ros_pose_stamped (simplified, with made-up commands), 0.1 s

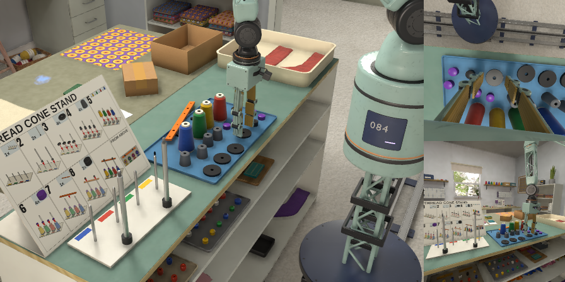R 250 -442 43, 0 0 -100, 100 -4 0, 68. Base. Camera 1592 202 931, -73 -42 -54, -50 87 1
pose: {position: {x: 0.2498, y: -0.4418, z: 0.0431}, orientation: {x: -0.722, y: -0.692, z: -0.001, w: 0.002}}
gripper: {position: 0.0679}
base: {forward: 0.0000, left: 0.0000, turn_left: 0.000}

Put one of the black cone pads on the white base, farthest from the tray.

pose: {position: {x: 0.2498, y: -0.4417, z: 0.0325}, orientation: {x: -0.723, y: -0.691, z: -0.001, w: 0.001}}
gripper: {position: 0.0680}
base: {forward: 0.0002, left: 0.0000, turn_left: 0.000}
